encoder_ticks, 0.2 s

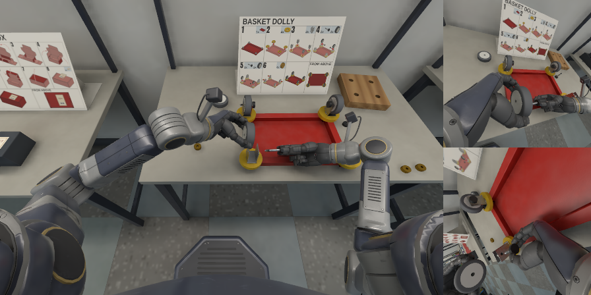R joints 82 25 -62 91 81 -95 66, 423 -201 85, -3 100 0, 50 1 -87, 18, tips 15 29 124, 23 62 126, 6 62 126, -10 43 56, -22 42 50. L joints 37 51 -81 117 41 -62 96, 420 -70 174, -13 -80 -58, -97 -1 23, 69, tips 15 -5 124, 24 -88 125, 6 -88 126, -10 -43 56, -22 -41 51. Torso joints 551. Base. Head 0 57. Camera 103 -1 598, 54 0 -84, 0 -100 0
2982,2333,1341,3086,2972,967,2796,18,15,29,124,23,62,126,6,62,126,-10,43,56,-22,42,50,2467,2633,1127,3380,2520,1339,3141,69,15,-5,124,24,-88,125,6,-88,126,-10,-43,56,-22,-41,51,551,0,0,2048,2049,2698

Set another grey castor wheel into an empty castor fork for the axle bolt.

2983,2333,1341,3085,2972,967,2795,4,17,43,120,22,52,123,7,57,124,-11,43,56,-21,41,51,2467,2560,1097,3358,2456,1405,3162,54,16,-20,124,24,-81,125,6,-80,125,-10,-43,56,-21,-41,51,551,0,0,2048,2049,2698
